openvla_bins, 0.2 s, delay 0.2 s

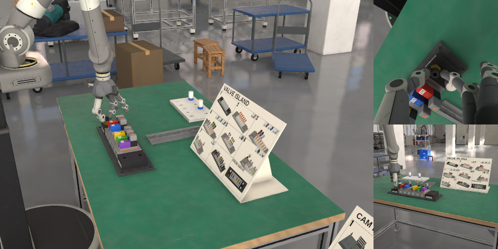R -354 -36 1796, 0 91 43, 49 -37 79, 23, tips 0 -26 176, 30 108 170, 0 21 177, -30 104 172. Base. Camera 809, 0 -91 -42

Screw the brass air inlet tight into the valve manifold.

128 128 128 128 57 95 45 128 127 128 128 131 126 128 129 129 128 131 125 128 128 128
